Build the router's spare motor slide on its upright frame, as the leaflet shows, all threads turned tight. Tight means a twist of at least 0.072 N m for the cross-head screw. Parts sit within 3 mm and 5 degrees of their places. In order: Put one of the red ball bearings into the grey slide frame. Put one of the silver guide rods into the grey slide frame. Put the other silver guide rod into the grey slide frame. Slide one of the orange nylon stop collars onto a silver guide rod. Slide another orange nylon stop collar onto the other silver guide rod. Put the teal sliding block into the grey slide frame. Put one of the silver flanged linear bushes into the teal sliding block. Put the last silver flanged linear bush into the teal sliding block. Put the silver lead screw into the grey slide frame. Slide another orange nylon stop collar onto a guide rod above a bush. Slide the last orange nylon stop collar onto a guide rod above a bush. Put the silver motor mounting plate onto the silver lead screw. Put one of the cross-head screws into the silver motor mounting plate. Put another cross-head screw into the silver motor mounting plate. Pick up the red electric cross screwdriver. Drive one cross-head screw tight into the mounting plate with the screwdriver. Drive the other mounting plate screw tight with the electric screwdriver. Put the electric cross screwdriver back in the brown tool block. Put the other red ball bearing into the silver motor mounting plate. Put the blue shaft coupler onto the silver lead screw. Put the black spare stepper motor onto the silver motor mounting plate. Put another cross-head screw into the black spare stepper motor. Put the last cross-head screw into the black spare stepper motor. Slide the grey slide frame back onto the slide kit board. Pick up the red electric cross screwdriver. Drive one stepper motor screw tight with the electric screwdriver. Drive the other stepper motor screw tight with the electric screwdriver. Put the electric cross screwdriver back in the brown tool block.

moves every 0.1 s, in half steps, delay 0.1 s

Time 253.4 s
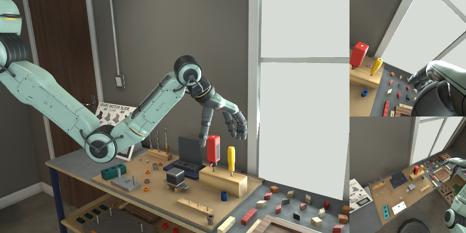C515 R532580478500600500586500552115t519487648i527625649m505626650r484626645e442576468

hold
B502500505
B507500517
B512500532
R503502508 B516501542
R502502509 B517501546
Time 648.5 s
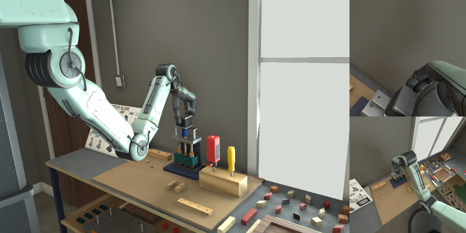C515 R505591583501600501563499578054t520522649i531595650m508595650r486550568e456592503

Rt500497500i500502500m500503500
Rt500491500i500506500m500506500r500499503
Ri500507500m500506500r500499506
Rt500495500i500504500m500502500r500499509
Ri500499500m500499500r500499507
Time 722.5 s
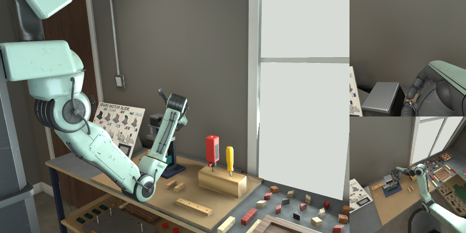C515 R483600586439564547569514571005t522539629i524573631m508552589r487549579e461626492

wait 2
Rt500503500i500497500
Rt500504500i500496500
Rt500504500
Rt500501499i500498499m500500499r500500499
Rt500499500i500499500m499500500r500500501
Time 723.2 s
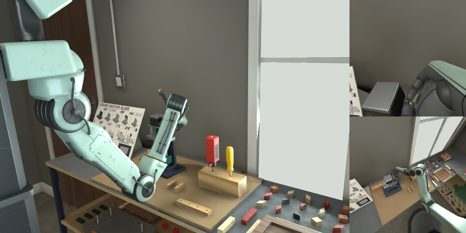C515 R483600586439564547569514571000t522542629i524570630m508552589r487549579e460626492

Rt500499500r500500501
Rt500502499i500498499m500500498r500500498
Rt500501500i500499500m500500501r500500499
Rt500501500i500501500r500500501
Rr500500501
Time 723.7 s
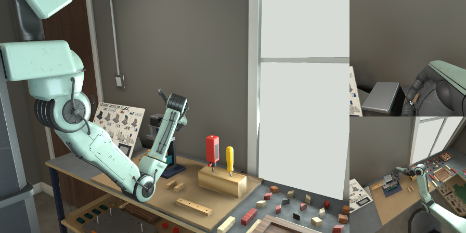C515 R483600586439564547569514571000t522543628i524569630m508552589r487549579e460626492

hold
hold
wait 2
R499500498
R498500497
R496500495
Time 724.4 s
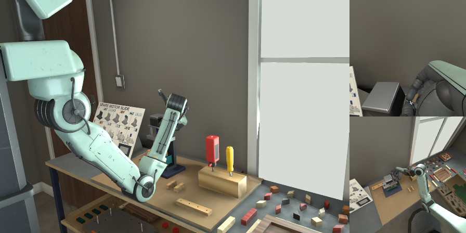C515 R482600586439564547569514571000t522543628i524570630m508552590r487549579e460626492

R498500494
R499498496
R499498496
R499500496
R501500494
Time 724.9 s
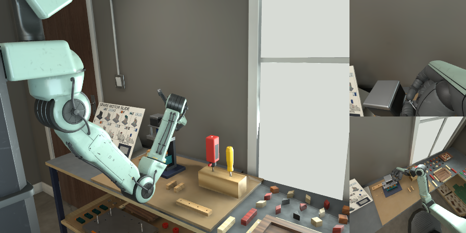C515 R482600585439564547569514571000t522543628i524570630m508552590r487549579e460626491

R501500494
R502500496
R504500495
R504500495
hold
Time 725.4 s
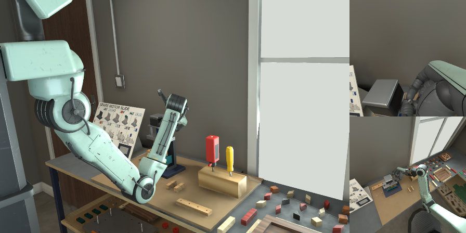C515 R483600583439564547569514571000t522543628i524570630m508552590r487549579e460627491

hold
hold
R500498500
R502498499
hold
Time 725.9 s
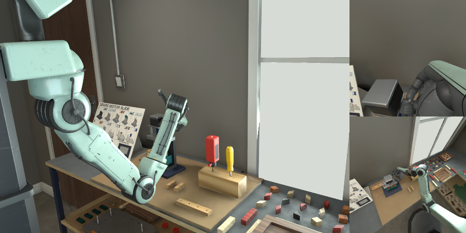C515 R483599583439564547569514571000t522543628i524570630m508552590r487549579e461627491

R500498497
R500498497
R503498498
hold
R502500499
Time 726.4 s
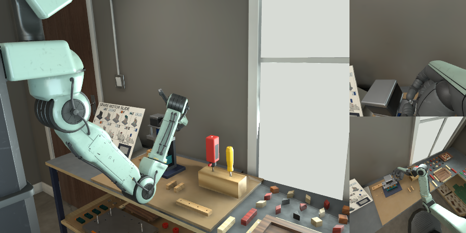C515 R483599583439564547569514571000t522543628i524570630m508552590r487549579e461627491

hold
hold
hold
R500490497
R501482494
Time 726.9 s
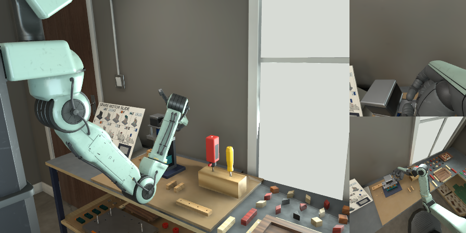C515 R483598582439564547569514571000t522543628i524570630m508552590r487549579e461626491

R500480480
R499480466
R500482457
R500484460
R499490476
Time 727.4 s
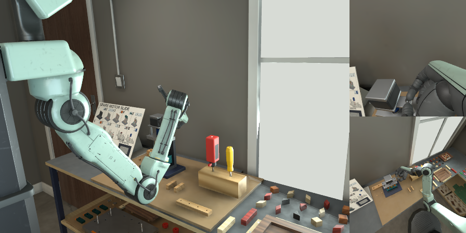C515 R483594575439564547569513571000t522543628i524570630m508552590r487549579e463626489

hold
hold
hold
hold
R500500500
Re495496494
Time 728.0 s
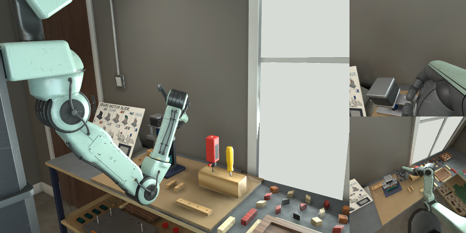C515 R483593573439564547569514571000t522543628i524570630m508552590r487549579e464626488

Re490492490
R500502500e488490487
Re485488486
Re482484483
Re481480482
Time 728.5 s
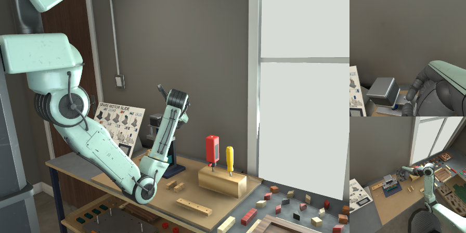C515 R483593573439564547569514571000t522543628i524570630m508552590r487549579e462624486

Re480478480
Re480476480
Re480476480
Re480476480
Re481474482
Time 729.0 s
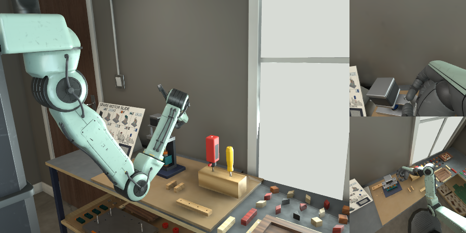C515 R483593573439564547569514571000t522543628i524570630m508552590r487549579e455616480

Re481474482
Re481474482
Re484474485
Re488478487
R500498500e491484492
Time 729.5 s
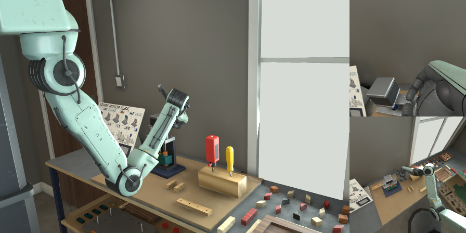C515 R483593573439564547569514571000t522543628i524570630m508552590r487549579e451610476

Re492488493
hold
hold
hold
hold
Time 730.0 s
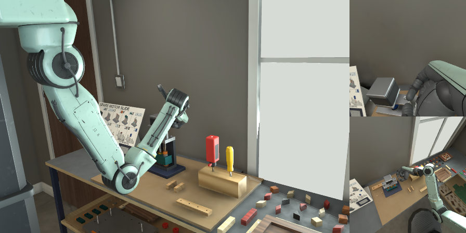C515 R483593573439564547569514571000t522543628i524570630m508552590r487549579e450607475

R486504498499504498500
R469512496498508497500
R443522491492516493500
R422530489490522490500
R413534488490524490500
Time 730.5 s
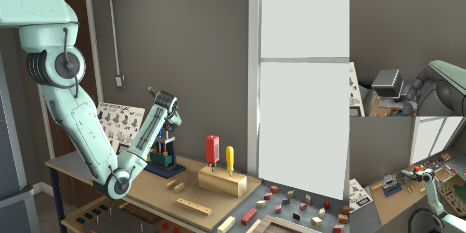C515 R475597571446568549576514564000t522543628i524570630m508552590r487549579e443610471

R413534488488524491500
R420532491488524491500
R426530491490522493500
R428530492488520494500
R431530495488520494500
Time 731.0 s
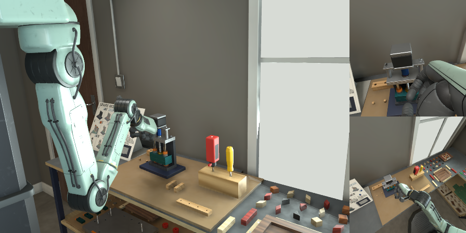C515 R453606568464577552589512543000t522543628i524570630m508552590r487549579e426614459

R433532498486520495500
R438536507486522495500
R443540528485526496500
R455544549482528496500
R475542569482528496500
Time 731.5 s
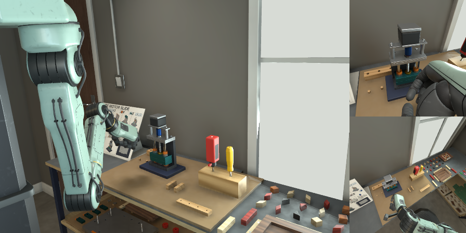C515 R436617572480585548597512520000t522543628i524570630m508552590r487549579e421614461

R491540580483526498500
R498536580484524499500
R497534575486522501500
R499532571487520500500
R500532566488520501500
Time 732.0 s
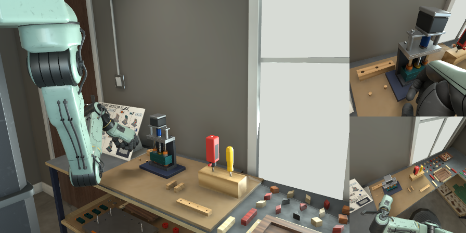C515 R434629594493593537599511492000t522543628i524570630m508552590r487549579e416605492

R500530563488520501500
R501530554490518500500
R499530546491516502500
R499532541492516503500
R499532536492514503500
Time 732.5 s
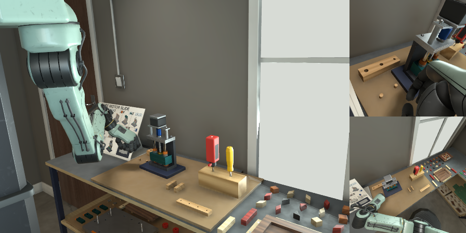C515 R434638609498596528596510473000t522543628i524570630m508552590r487549579e414592512

R501532522494512502500
R500526510496508501500
R500514503
hold
hold
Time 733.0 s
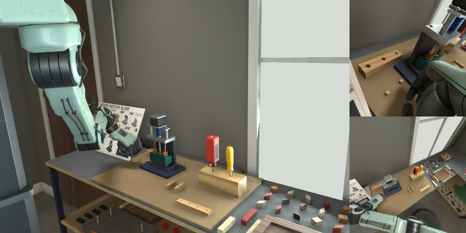C515 R434644612499597525594510467000t522543628i524570630m508552590r487549579e414586518

hold
Rt501501501i500501501
Rt520510503i498512509m500501510r500499503
Rt544527497i496547513m498522546r499502527
Rt552545482i506585494m497580557r495541561
Rt535556467i510579478m496616524r492605546
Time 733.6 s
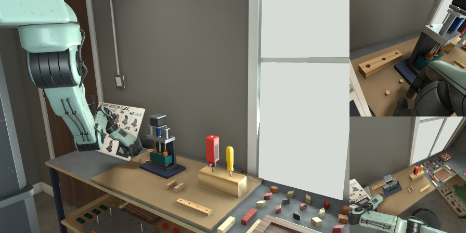C515 R434644612499597525594510467000t545553632i522589642m507554610r487547589e414587518

Rt502556461i510547474m500603482r493614507
Rt490536474i506516486m502552472
Rt492516487i503501499m502511490
Rt499498503i501471519m501491506r499505495
Rt500483516i496411517m501433519r502462520
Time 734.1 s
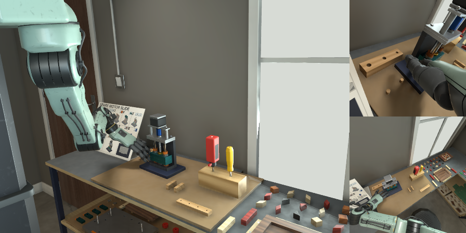C515 R433644612498597525594510467028t573623588i534667621m505673632r478667623e414587518

Rt490470526i494389471m501384487r506399509
Rt476462527i495424440m501397438r508385457
Rt474476516i498474450m499450434r506428427
Rt482485507
Rt493495501i500500493
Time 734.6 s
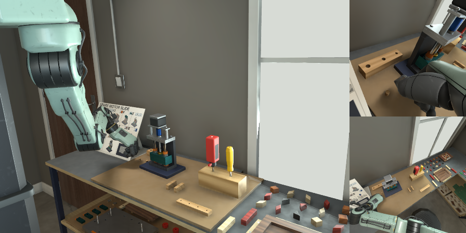C515 R434644612498597525594510467000t551584621i527550585m506548590r486544591e414587518

Rt498496501i500501495m500501494r500501495
R502506499
R508524497500494497500
R514540495502488496500t499500499
R515544494504488495500
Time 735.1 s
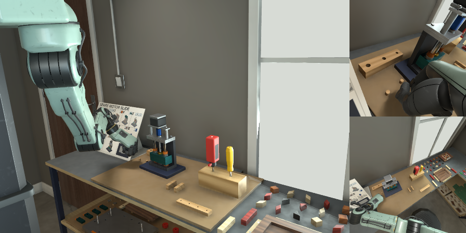C515 R435646612499597525595509469000t545577623i527551577m507549578r487545570e414587517

R514538495505490496500
R508532497t499501500
R502526499502498499500
R500522500
R502518499
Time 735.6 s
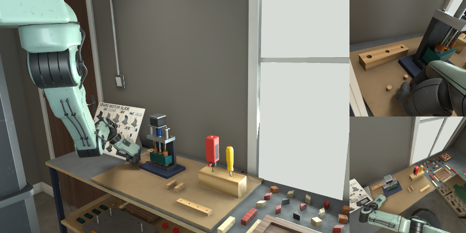C515 R438656611500596527597507476000t545577622i527551577m507549578r487545570e415591513

R505512496
R510508493
R513502490
R513500490
R513500490
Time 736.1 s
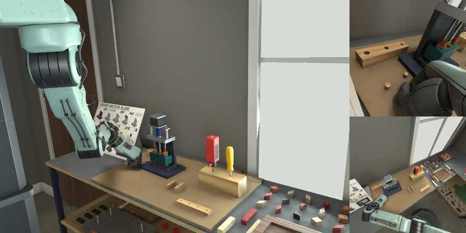C515 R439659609500596527597507476000t545577623i527551577m507549578r487545570e416592512

R513500490
R516500488
R519500485
R521500481
R526500478m501501502
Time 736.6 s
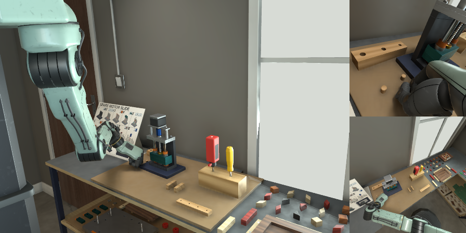C515 R442659608500596527597507477000t545577623i527551577m506547574r487545570e417594510

R531500474
R531498471m501503505
Rm501504508
R524498479r500500501
Rm500505510
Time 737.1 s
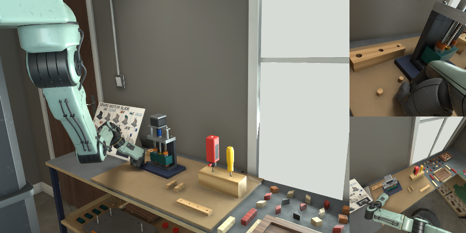C515 R443659607501596527597506477000t545577623i527551577m507545570r487545570e418595509

hold
R500508497m500504507
R491498504m500504507
R484486512
R479478519501498502500m500502504
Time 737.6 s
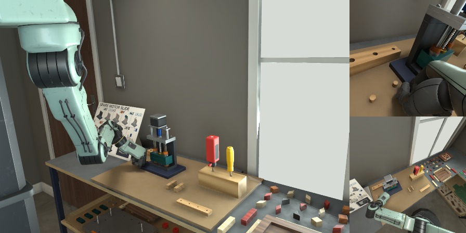C515 R445657605501596526597506476000t545577623i527551577m507550580r487545571e418596507

R477478520m500498498
R486488511m500497496
Rm500497496
Rm500498497
R504500499
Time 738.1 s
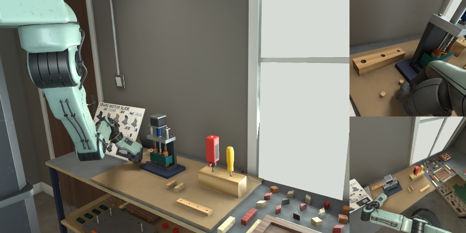C515 R441653608500596527597506477000t545577623i527551577m507549579r487545571e417594511

Rt502495504
hold
Rt503495504
Rt502495504
Rt502495504
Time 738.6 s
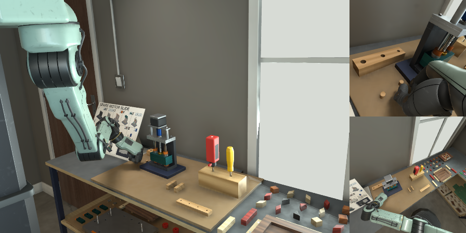C515 R441654608500596527597507477000t547572627i527551577m507548578r487545571e417594510

Rt502495504
Rt502495503
Rt502494503
Rt502494503
Rt502494503
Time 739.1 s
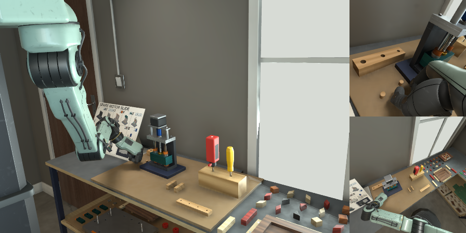C515 R441654608500596527597507477000t550564632i527551577m507548578r487545571e417594510

Rt501494503
Rt501494503
Rt501494503
R500498500t501494503
Rt501494503
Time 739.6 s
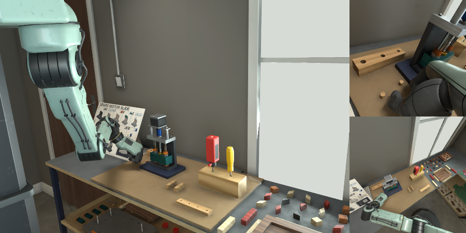C515 R441654608500596527597507477000t552555637i527551577m507548578r487545571e417594510

R500498500t501494502e501510502
Rt501494502e500522500
Rt501494502e500530500
Rt501494502e500532503
Rt501494502e500534503
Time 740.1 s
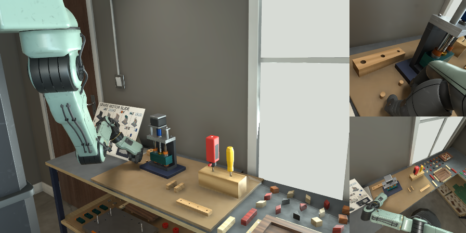C515 R441653608500596527597507477000t553545641i527551577m507548578r487545571e417600510

Rt501493502e501536504
Rt501493502e501536504
Rt501493501e499532506
Rt501493501e499526506
R500500500t501493501e499520506
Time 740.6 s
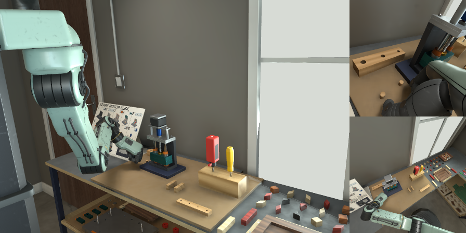C515 R441653608500596527597507477000t555535644i527551577m507548578r487545571e417608511

R500502500t501493501e501516504
Rt501493501
Rt501493501
Rt501495500
Rt501496500
